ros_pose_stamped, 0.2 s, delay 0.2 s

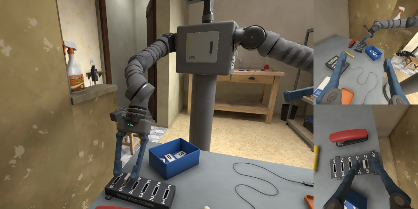R 751 3 61, 45 10 -89, 22 -98 0, 40. L 514 413 279, 41 -84 -36, -89 -45 1, 124. Camera 1058 305 394, -81 -51 -28, -53 85 -1
right_pose: {position: {x: 0.7511, y: 0.0031, z: 0.0613}, orientation: {x: -0.965, y: -0.107, z: -0.238, w: 0.026}}
right_gripper: {position: 0.0396}
left_pose: {position: {x: 0.5140, y: 0.4130, z: 0.2786}, orientation: {x: 0.703, y: -0.430, z: 0.478, w: 0.303}}
left_gripper: {position: 0.1240}

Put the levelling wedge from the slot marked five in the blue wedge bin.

right_pose: {position: {x: 0.7561, y: 0.0036, z: 0.0522}, orientation: {x: -0.964, y: -0.107, z: -0.240, w: 0.026}}
right_gripper: {position: 0.0266}
left_pose: {position: {x: 0.5141, y: 0.4131, z: 0.2787}, orientation: {x: 0.703, y: -0.430, z: 0.479, w: 0.303}}
